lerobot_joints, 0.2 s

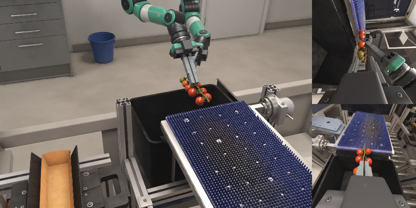R joints -23 43 53 -23 -48 29, 621 -9 40, 79 2 -61, 4 -100 1, 3. L joints -8 13 71 89 -27 0, 527 18 29, 82 -57 -10, 10 -4 99, 33. Torso joints 351. Base. Camera 1475 -416 566, -79 25 -55, 30 95 1
{"right_j1.pos": -23.4, "right_j2.pos": 42.8, "right_j3.pos": 52.8, "right_j4.pos": -23.4, "right_j5.pos": -47.8, "right_j6.pos": 29.2, "right_grip.pos": 4, "left_j1.pos": -7.6, "left_j2.pos": 13.1, "left_j3.pos": 71.1, "left_j4.pos": 88.5, "left_j5.pos": -26.9, "left_j6.pos": 0.2, "left_grip.pos": 42, "t1.pos": 351.4, "forward.pos": 0.0, "left.pos": 0.0, "turn_left.pos": 0.0}

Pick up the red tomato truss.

{"right_j1.pos": -23.3, "right_j2.pos": 45.5, "right_j3.pos": 47.4, "right_j4.pos": -22.8, "right_j5.pos": -47.9, "right_j6.pos": 29.5, "right_grip.pos": 0, "left_j1.pos": -11.2, "left_j2.pos": 13.5, "left_j3.pos": 65.1, "left_j4.pos": 105.8, "left_j5.pos": -22.7, "left_j6.pos": -12.6, "left_grip.pos": 42, "t1.pos": 351.5, "forward.pos": 0.0, "left.pos": 0.0, "turn_left.pos": 0.0}
